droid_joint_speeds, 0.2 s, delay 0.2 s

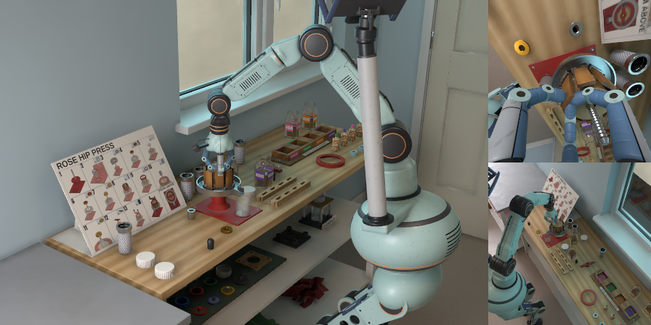R joints -30 26 96 -13 50 84, 447 240 150, 6 -7 -100, 69 -72 9, 6, tips 0 -14 132, 7 6 131, -8 6 131. Torso joints 240. Base. Camera -819 1816 1041, 55 -74 -39, -80 -60 1

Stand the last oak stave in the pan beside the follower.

[0.00, 0.00, 0.00, 0.00, 0.00, 0.00, 1.00, 0.000, 0.000, 0.000, 0.002, -0.005, -0.001, 0.000, 0.000, 0.000, 0.000, 0.000, 0.000, 0.00]
